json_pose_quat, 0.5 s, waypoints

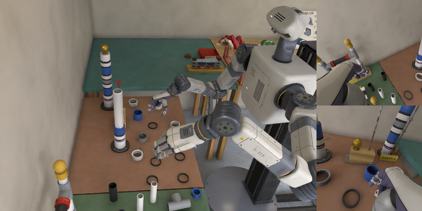R 521 -235 66, 19 30 -93, 86 -51 1, 41, tips 15 8 124, 15 85 126, 6 44 74, -10 40 66, -21 39 59. L 582 335 393, -3 -32 -95, -99 12 -1, 96, tips 15 12 123, 21 -106 124, 4 -106 125, -13 -107 122, -28 -104 102. Camera 783 916 1015, -18 -78 -61, -98 19 5
{"right": {"position": [0.521, -0.235, 0.066], "rotation": [0.085, -0.855, -0.486, -0.159], "gripper": 0.041, "thumb": [0.015, 0.008, 0.124], "index": [0.015, 0.085, 0.126], "middle": [0.006, 0.044, 0.074], "ring": [-0.010, 0.040, 0.066], "little": [-0.021, 0.039, 0.059]}, "left": {"position": [0.582, 0.335, 0.393], "rotation": [0.119, 0.655, -0.738, 0.112], "gripper": 0.096, "thumb": [0.015, 0.012, 0.123], "index": [0.021, -0.106, 0.124], "middle": [0.004, -0.106, 0.125], "ring": [-0.013, -0.107, 0.122], "little": [-0.028, -0.104, 0.102]}}

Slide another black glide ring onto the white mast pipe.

{"right": {"position": [0.540, -0.210, 0.042], "rotation": [0.058, -0.855, -0.504, -0.108], "ring": [-0.010, 0.040, 0.065]}, "left": {"position": [0.576, 0.414, 0.368], "rotation": [0.209, 0.609, -0.744, 0.176]}}
